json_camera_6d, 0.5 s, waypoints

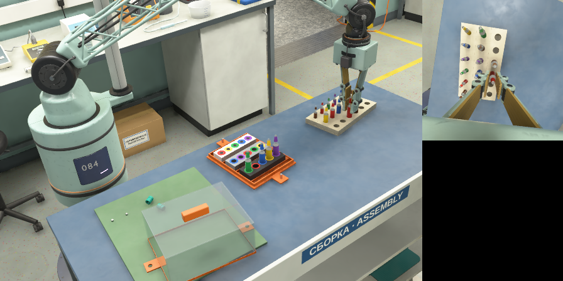R 497 -127 1637, 9 82 56, 69 35 -63, 18. Base. Camera 930, -9 -82 -56
{"arm": {"position": [0.497, -0.127, 1.637], "rotation": [0.720, -0.444, 0.534, 0.688, 0.353, -0.634], "gripper": 0.018}, "base": [0.000, 0.000, 0.000]}

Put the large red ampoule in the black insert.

{"arm": {"position": [0.490, -0.167, 1.608], "rotation": [0.723, -0.443, 0.531, 0.685, 0.358, -0.635], "gripper": 0.014}, "base": [0.000, 0.000, 0.000]}
